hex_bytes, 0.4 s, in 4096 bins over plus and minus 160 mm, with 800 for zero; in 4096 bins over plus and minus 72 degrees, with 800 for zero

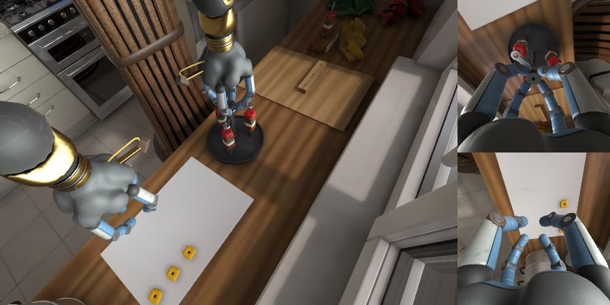R -271 448 134, 0 100 0, -3 0 -100, 42, tips 0 -31 179, 30 0 179, 0 31 179, -31 0 179. L -46 446 430, 0 100 0, -98 0 20, 29, tips 0 25 179, 25 0 179, -1 -24 179, -24 1 179. Camera 637, -10 86 51, 99 11 0

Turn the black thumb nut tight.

801800800800800800C98800800800800800800800800800800800800800804808802801CBBF098007977C37638077AB8098AC7A98C17FA79B
